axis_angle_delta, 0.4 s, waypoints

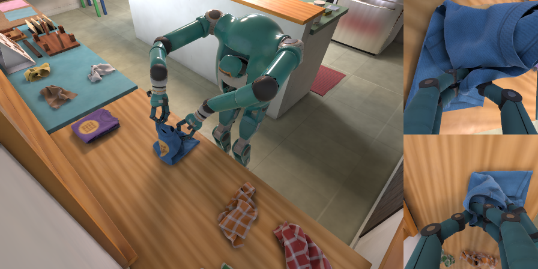R 588 -40 967, 26 15 -95, -96 -7 -27, 0, tips 0 -5 142, 12 8 145, -12 7 144. L 510 1 846, 53 -39 -76, 17 -82 55, 1, tips 0 8 143, 12 -11 145, -12 -9 146. Base. Camera 1003 665 1761, -47 -48 -74, -71 70 0

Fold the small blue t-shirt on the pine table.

right position: 0.0 0.0 0.0; thumb: 0.0 2.1 -1.3; index: 0.0 -1.7 -0.8; middle: 0.0 -1.8 -0.9
left position: -0.2 0.2 0.1; rotation: -0.32 0.79 0.52 1.1; gripper: 2.7; thumb: 0.0 1.6 0.2; index: 0.0 -1.2 0.1; middle: 0.0 -1.3 0.1
base: 0.0 0.0 0.0
